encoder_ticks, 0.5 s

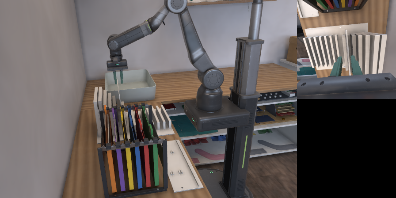R joints 6 33 79 0 68 84, 557 -119 322, 0 0 -100, 100 0 0, 22. Torso joints 526. Base. Camera 592 1194 766, -14 -91 -40, -98 17 -5
2119,2422,2949,2048,2821,3005,22,526,0,0,2048

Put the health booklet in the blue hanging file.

2217,2482,2886,2041,2843,2908,22,526,0,0,2048
